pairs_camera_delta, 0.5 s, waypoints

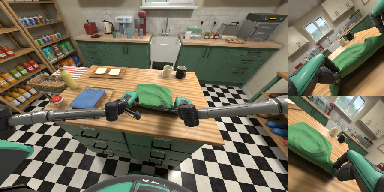R 187 76 560, 7 51 86, 25 -84 48, 0, tips 15 39 124, 22 50 126, 7 48 126, -13 47 121, -28 49 109. L -46 39 594, 18 34 92, -33 90 -27, 0, tips 15 -37 126, 22 -52 126, 3 -51 126, -13 -47 122, -28 -49 109. Base. Head 9 43. Camera 1418, 0 -71 -70

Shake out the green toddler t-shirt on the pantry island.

R: position x=-7 y=+57 z=-13 rotation rx=-0.8 ry=+1.8 rz=+1.9 thumb thumb_x=+4 thumb_y=+35 thumb_z=-18 index index_x=-3 index_y=-20 index_z=-10 middle middle_x=-2 middle_y=-11 middle_z=-7 ring ring_x=+0 ring_y=+1 ring_z=+0 little little_x=+0 little_y=+0 little_z=+0 | L: position x=-7 y=+56 z=-14 rotation rx=-0.5 ry=-0.1 rz=+0.1 thumb thumb_x=+5 thumb_y=-40 thumb_z=-20 index index_x=-3 index_y=+22 index_z=-10 middle middle_x=+2 middle_y=+10 middle_z=-5 ring ring_x=+0 ring_y=-1 ring_z=+0 little little_x=+0 little_y=-1 little_z=+0 | base forward=+0 left=+0 turn_left=+0.0
